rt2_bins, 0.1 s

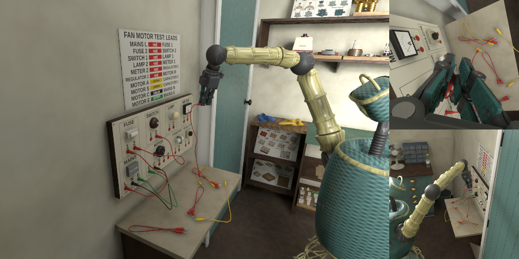R 747 -178 1245, 20 -27 -94, -54 77 -34, 11. Base. Camera 617 921 1500, 15 -93 -34, -99 -17 2

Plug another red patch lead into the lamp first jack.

0 137 127 128 126 125 140 254 128 128 128
